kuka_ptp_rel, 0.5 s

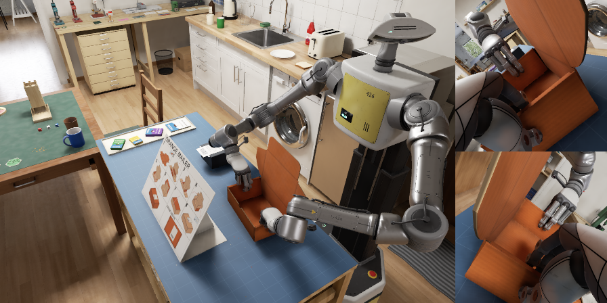R joints 26 35 -22 87 -95 75 115, 550 -135 58, 2 20 -98, 7 98 20, 17, tips 17 38 133, 26 71 135, 6 71 135, -11 45 65. L joints 51 51 -63 99 112 -48 -62, 575 104 47, 0 -25 -97, 12 96 -25, 3, tips 18 -45 132, 25 -64 135, 6 -63 135, -11 -47 60. Torso joints 803. Base. Camera 1075 749 992, -37 -72 -59, -89 46 -1

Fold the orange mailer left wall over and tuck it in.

R: PTP_REL {A1 5.67, A2 1.01, A3 -5.65, A4 2.20, A5 -7.99, A6 3.33, A7 9.40}
R: GRIP(0.5)
R: SET_thumb({thumb_x 1.9, thumb_y 22.0, thumb_z -9.2})
R: SET_index({index_x -1.7, index_y -13.2, index_z -3.9})
R: SET_middle({middle_x -0.5, middle_y -12.2, middle_z -4.8})
R: SET_ring({ring_x 0.0, ring_y -1.1, ring_z 2.4})
L: PTP_REL {A1 0.03, A2 0.01, A3 -0.02, A4 0.06, A5 -0.04, A6 0.03, A7 0.08}
L: GRIP(0.4)
